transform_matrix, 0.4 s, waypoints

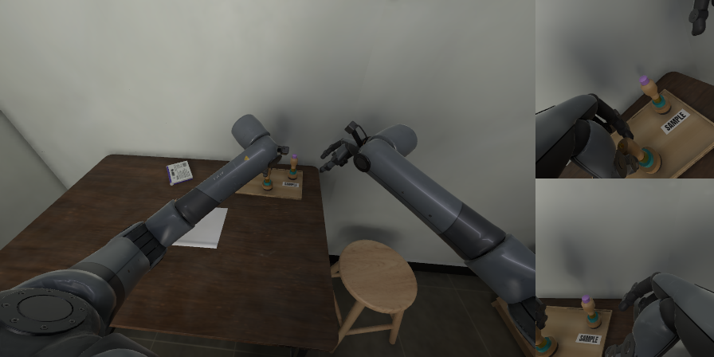R 698 52 143, -9 62 -78, 100 3 -8, 31, tips 17 13 124, 26 79 125, 6 44 75, -13 40 67. L 662 233 92, 0 0 -100, -99 -14 0, 9, tips 17 -28 123, 25 -63 125, 6 -45 63, -14 -43 56. Base. Head 21 41. Camera 128 29 553, 70 26 -66, 35 -94 0
right matrix: 0.026 0.996 -0.086 0.698 0.786 0.033 0.617 0.052 0.617 -0.084 -0.782 0.143; gripper: 0.031; thumb: 0.017 0.013 0.124; index: 0.026 0.079 0.125; middle: 0.006 0.044 0.075; ring: -0.013 0.040 0.067
left matrix: 0.135 -0.991 0.003 0.662 -0.991 -0.135 -0.002 0.233 0.003 -0.003 -1.000 0.092; gripper: 0.009; thumb: 0.017 -0.028 0.123; index: 0.025 -0.063 0.125; middle: 0.006 -0.045 0.063; ring: -0.014 -0.043 0.056
base: 0.000 0.000 0.000
head: 0.360 0.722

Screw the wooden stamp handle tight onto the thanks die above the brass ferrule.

right matrix: 0.026 0.996 -0.087 0.699 0.787 0.033 0.616 0.052 0.616 -0.084 -0.783 0.142; gripper: 0.032; index: 0.027 0.079 0.125; ring: -0.013 0.040 0.066
left matrix: -0.696 -0.718 -0.008 0.661 -0.718 0.696 0.000 0.235 0.005 0.006 -1.000 0.087; gripper: 0.000; thumb: 0.024 -0.060 0.111; index: 0.022 -0.034 0.111; middle: 0.006 -0.044 0.065; ring: -0.013 -0.043 0.056
head: 0.362 0.720
